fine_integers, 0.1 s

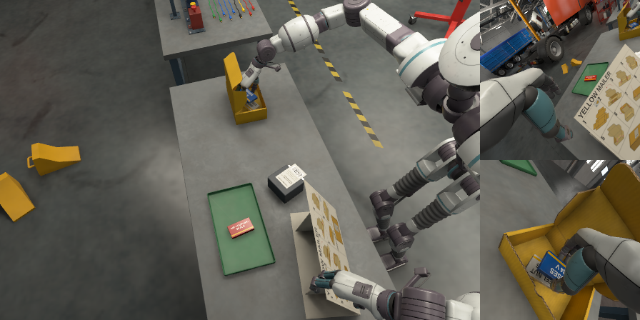R 649 -695 882, 7 -18 -98, 91 42 -1, 51, tips 21 21 153, 29 93 155, 6 92 154. L 650 421 1164, 13 -12 -98, -76 63 -18, 90, tips 21 -3 153, 30 -113 155, 6 -113 154. Base. Camera 893 621 2149, -7 -58 -81, -97 22 -8
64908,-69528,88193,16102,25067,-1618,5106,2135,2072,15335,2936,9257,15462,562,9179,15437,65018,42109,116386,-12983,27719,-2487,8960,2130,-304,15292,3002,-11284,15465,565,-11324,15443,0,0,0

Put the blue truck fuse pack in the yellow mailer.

64915,-69534,85395,16081,25013,-1622,3618,2419,5667,14466,2898,6762,14874,637,7913,15112,64915,42155,116461,-12980,27713,-2505,8985,2116,-289,15289,3000,-11296,15464,564,-11379,15440,-19,-2,0
